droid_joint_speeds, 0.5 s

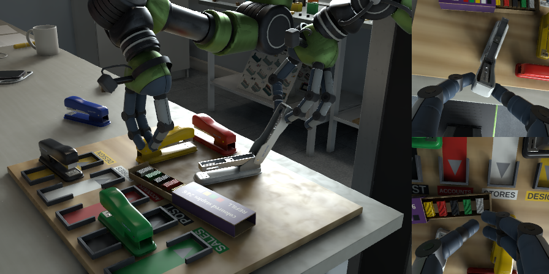R joints -2 10 101 43 -108 98, 511 -130 828, 3 1 -100, 16 -99 -1, 3, tips 0 -10 145, 12 10 146, -12 10 146. L joints -52 -26 138 9 -64 136, 299 -15 868, 41 -3 -91, 5 -100 5, 32, tips 0 21 143, 12 -14 149, -12 -41 147. Torso joints 588. Camera 873 525 1160, -54 -74 -40, -80 59 -1

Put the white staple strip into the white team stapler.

[-0.01, 0.05, -0.15, -0.04, 0.06, -0.03, 0.95, 0.000, 0.000, 0.000, 0.000, 0.000, 0.000, 0.000, 0.000, 0.000, 0.00, 0.00, 0.00, 0.00, 0.00, 0.00, 0.86, 0.000, 0.000, 0.000, 0.000, 0.000, 0.000, 0.000, 0.000, 0.000, 0.000]
